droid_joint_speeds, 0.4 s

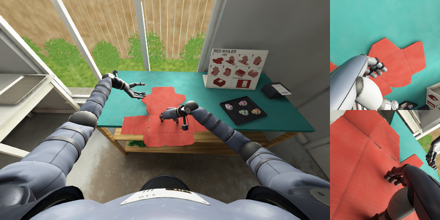R joints 33 25 -51 91 56 -59 -42, 507 -31 816, 18 -1 -98, 16 99 2, 86, tips 14 -5 124, 21 97 125, 4 96 125, -12 96 122, -28 97 106. L joints 55 17 -25 36 77 -78 97, 704 152 926, 23 -97 -10, 1 -10 99, 68, tips 15 -6 124, 21 -88 126, 4 -88 125, -12 -88 122, -27 -90 109. Torso joints 745. Base. Head 0 53. Camera 118 1 1449, 61 0 -79, 0 -100 0

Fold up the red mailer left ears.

[0.00, 0.00, 0.00, 0.01, -0.01, 0.00, 0.01, 0.26, 0.000, 0.000, 0.000, 0.001, -0.003, 0.001, 0.000, 0.000, 0.000, 0.000, 0.000, 0.000, 0.000, 0.000, 0.000, -0.12, -0.21, 0.00, -0.04, -0.07, 0.30, -0.05, 0.29, 0.000, 0.000, 0.000, 0.000, 0.000, 0.000, 0.000, 0.000, 0.000, 0.000, 0.000, 0.000, 0.000, 0.000, 0.000, 0.000, 0.000, 0.000, 0.000, 0.00, 0.00]
